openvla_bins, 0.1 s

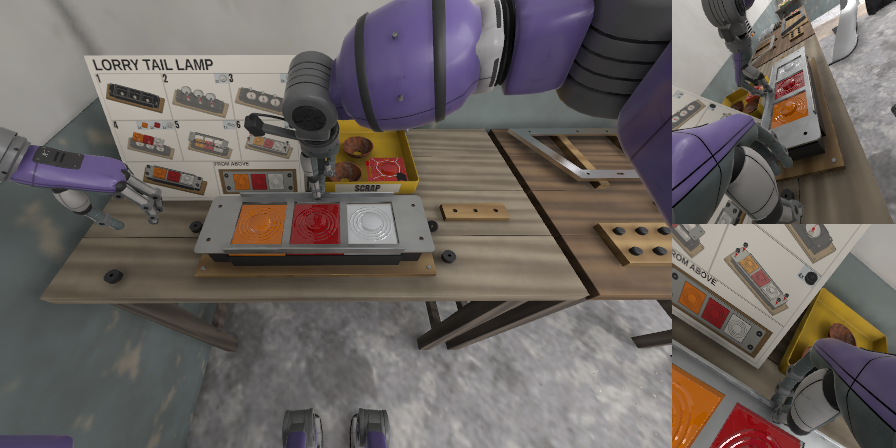R -39 -67 497, 1 80 61, 2 -61 80, 0, tips 14 39 124, 23 52 124, 6 53 125, -10 43 56. L -341 -9 404, 0 59 81, -93 30 -21, 38, tips 15 -20 125, 24 -73 125, 6 -73 125, -10 -40 66. Base. Head 0 54. Camera 436, 0 -58 -81

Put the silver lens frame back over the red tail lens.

127 129 128 128 128 128 0 128 128 128 128 128 128 128 128 128 128 128 128 128 128 128 128 128 128 100 128 128 128 128 128 128 128 128 128 128 128 128 128 128 128 128 128
